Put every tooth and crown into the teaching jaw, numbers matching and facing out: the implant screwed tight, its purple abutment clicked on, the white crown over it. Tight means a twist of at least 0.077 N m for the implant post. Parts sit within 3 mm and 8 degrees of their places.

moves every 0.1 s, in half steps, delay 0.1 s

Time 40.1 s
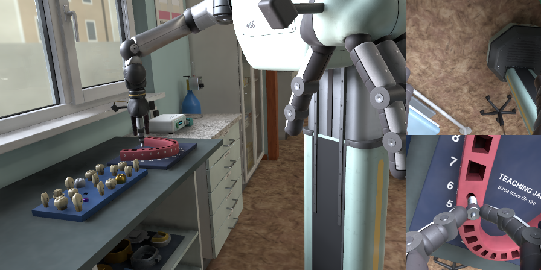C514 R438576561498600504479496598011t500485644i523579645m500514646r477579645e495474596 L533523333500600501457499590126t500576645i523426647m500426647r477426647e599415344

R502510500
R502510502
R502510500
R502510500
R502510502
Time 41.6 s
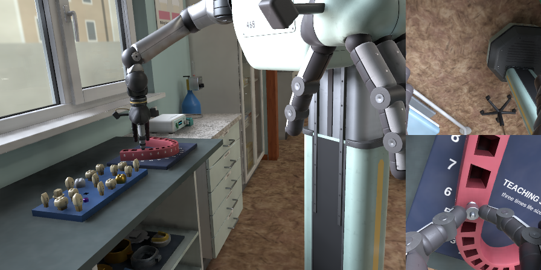C514 R438583561497600505484495599011t500484644i523579645m500513646r477579645e492474595 L533523333500600501457499590126t500576645i523426647m500426647r477426647e599415344

R500498502497604506500e506508501
R500498502497606504500
R500498502497604506500
R500498500497604506500
R500498500497606506500
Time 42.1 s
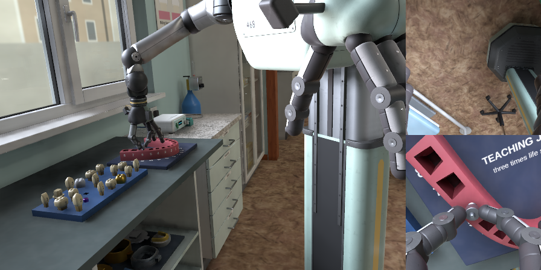C514 R438583561497600505570498572011t500484644i523579645m500513646r477579645e492475595 L533523333500600501457499590126t500576645i523426647m500426647r477426647e599415344

R500498502497606506500
R500498502497604506500
R500498502497606506500
R500498502497606506500
R500498502495604507500
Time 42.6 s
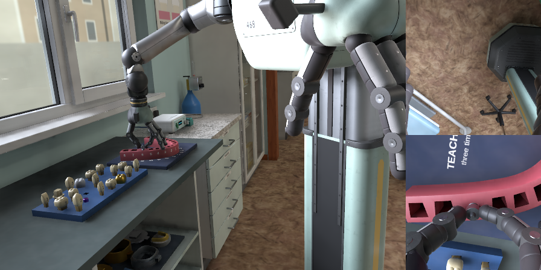C514 R438583561497600505598504482011t500484644i523579645m500513646r477579645e492474595 L533523333500600501457499590126t500576645i523426647m500426647r477426647e599415344

R500498502495604507500
R500498502497604504500e500508498
R500498500497606504500
R498498500497604506500
R500498502497604506500
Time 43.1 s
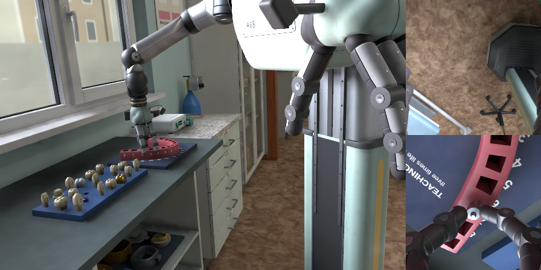C514 R438583561498600505540505408011t500485644i523579645m500514646r477579645e492475595 L533523333500600501457499590126t500576645i523426647m500426647r477426647e599415344

R500498502497606506500
R500498502497606504500
R498498502497604504500
R498498502497606506500
R500498502497606506500
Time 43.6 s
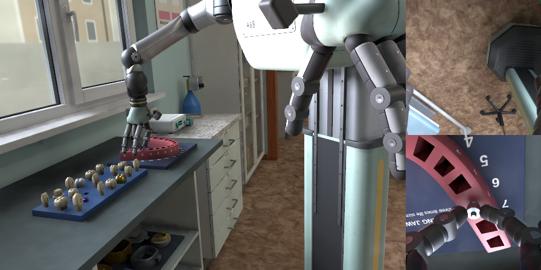C514 R438583561498600505446503416011t500485644i523579645m500514646r477579645e492474595 L533523333500600501457499590126t500576645i523426647m500426647r477426647e599415344

R500498502497604506500
R498498502497608506500
R500498502497606506500e502504500
R500498504497604506500
R500498504497606506500
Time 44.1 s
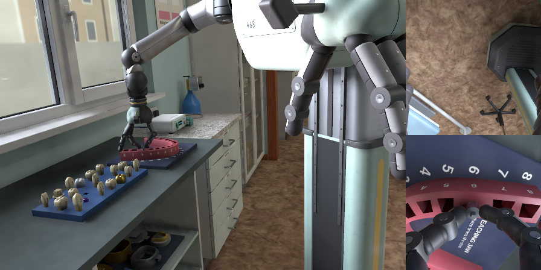C514 R438583561497600505400498498011t500485644i523579645m500513646r477579645e492474595 L533523333500600501457499590126t500576645i523426647m500426647r477426647e599415344

R500498504497602504500e502506500
R500500502497582504500
R500500502499560504500
R502498502498532502500e502506500
hold
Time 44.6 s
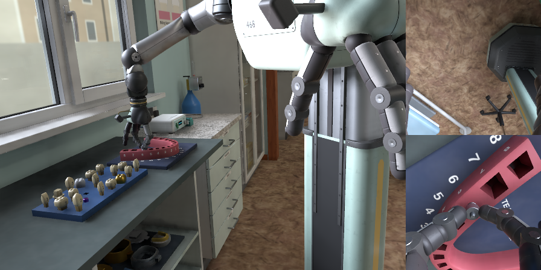C514 R438583561497600505430495572011t500484644i523579645m500513646r477579645e492475595 L533523333500600501457499590126t500576645i523426647m500426647r477426647e599415344

hold
hold
R500498502502496500500t500506498i500499500m500492497r500499500
R500496502502486500500t500502499m500497499
R500494504502466500500t500499500i500501500m500501500r500501500
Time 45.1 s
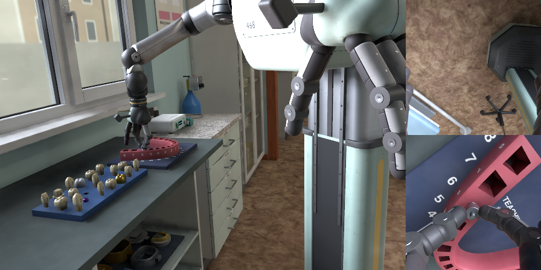C514 R438583561497600505433495574011t500484644i523578645m500513646r477578645e493476595 L533523333500600501457499590126t500576645i523426647m500426647r477426647e599415344

R502494502502446498500i500501500r500501500
R502494502501424496500m500501500
R502496500503404496500t500500499m500502500
R502498500503398496500t500498500m500503500
R502498500503398494500t500497500
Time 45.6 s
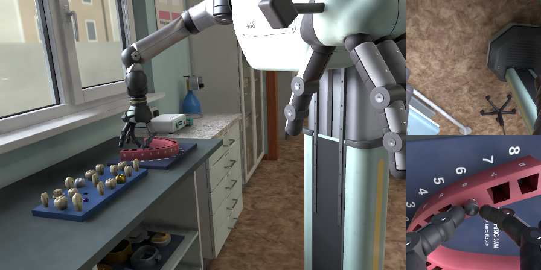C514 R438582561497600505403496525014t500482644i523579645m500514646r477579645e493475595 L533523333500600501457499590126t500576645i523426647m500426647r477426647e599415344

R500498500503396494500i500508496m500503500r500508496
R502498500503396496500i500514492m500503500r500514492
R502498500503396496500i500514492r500514492
R502498500503396496500i500512492r500512492e502500500
R502498500503396496500i500509493r500509493
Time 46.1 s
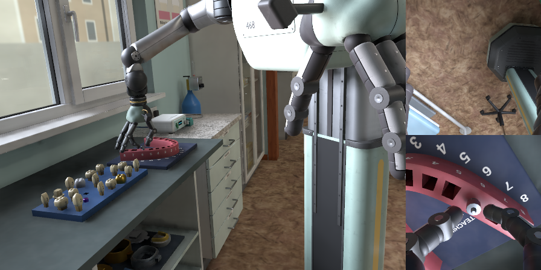C514 R438582561498600505424501435021t500479644i523591639m500518646r477591639e492473595 L533523333500600501457499590126t500576645i523426647m500426647r477426647e599415344

R500498500503398496500
R502500500503398494500i500504497r500504497
R502498500503396494500i500507494r500504497e498502498
R502498500503398496500i500504497
R502498500503398496500i500503497r500504497
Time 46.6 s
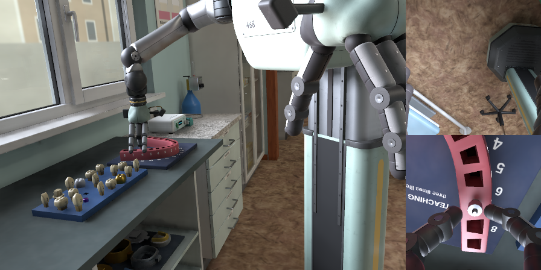C514 R438582561498600505511505401022t500479644i523600632m500519646r477599632e492473595 L533523333500600501457499590126t500576645i523426647m500426647r477426647e599415344

R502500500503398496500
R500498500503396496500
R502498502503396496500
R502498500503398496500e502502500
R502498500503398496500
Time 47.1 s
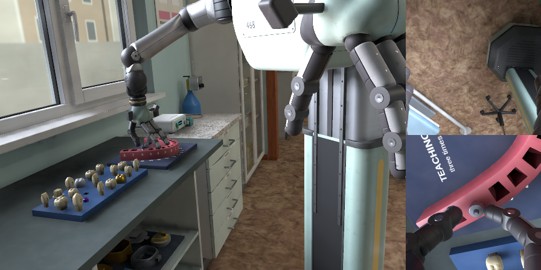C514 R438582561497600505588505453022t500479644i523602629m500519646r477602629e491472595 L533523333500600501457499590126t500576645i523426647m500426647r477426647e599415344

R502498500503398496500
R504500500503398496500
R502500500503396496500
R500498500503396496500e498504500 Le498500496
R502498500503398496500
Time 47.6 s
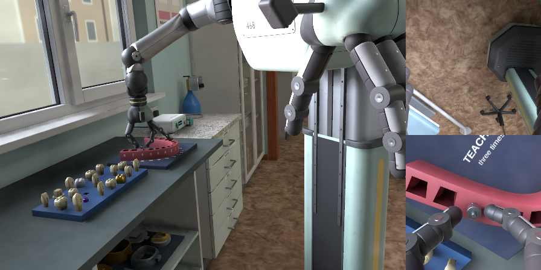C514 R438582561497600505589500545022t500479644i523603629m500519646r477603629e491472595 L533523333500600501457499590126t500576645i523426647m500426647r477426647e599415344

R502498500503398496500
R504500501505396493500
R500500500503396496500
R502502500503400496500
R502502500503420496500
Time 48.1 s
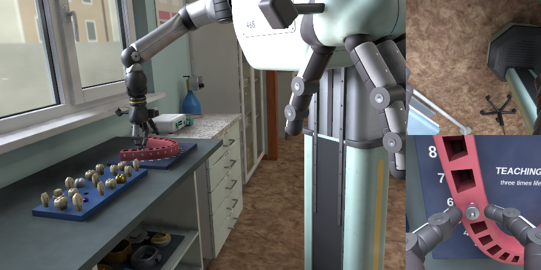C514 R438583561497600505514496599022t500479644i523603629m500519646r477603629e491472594 L533523333500600501457499590126t500576645i523426647m500426647r477426647e599416344

R502502500502442498500e500504498
R502500500500468498500
R502498502500490500500
hold
R502500500
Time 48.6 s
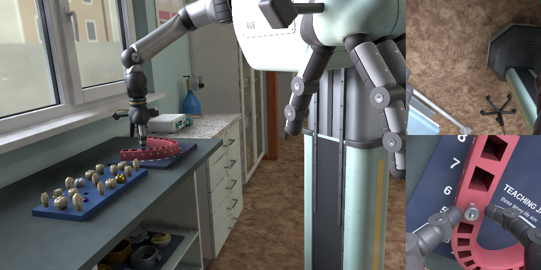C514 R438583561497600505468495595022t500479644i523603629m500519646r477603629e491472594 L533523333500600501457499590126t500576645i523426647m500426647r477426647e599416344

Rt500501501m500499501
R502498500500504500500t500504501m500496501
R502498500500506500500t500504500
R502498500500508500500t500505500m500494500
R502498502500508500500t500503499i500499501m500496498r500499501
